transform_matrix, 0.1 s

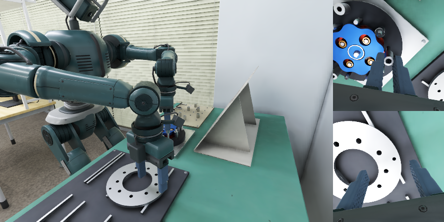R 576 -284 54, 0 0 -100, 97 -26 0, 65. L 498 -45 81, 0 0 -100, 42 -91 0, 15. Base. Camera 780 -574 363, -44 82 -35, 89 46 -3
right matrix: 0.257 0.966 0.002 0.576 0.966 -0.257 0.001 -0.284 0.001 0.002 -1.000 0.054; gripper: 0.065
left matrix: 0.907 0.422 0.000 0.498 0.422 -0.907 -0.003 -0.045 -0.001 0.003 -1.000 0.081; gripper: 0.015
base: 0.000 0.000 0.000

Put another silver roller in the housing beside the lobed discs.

left matrix: 0.907 0.422 0.011 0.498 0.422 -0.906 -0.017 -0.045 0.003 0.020 -1.000 0.076; gripper: 0.008
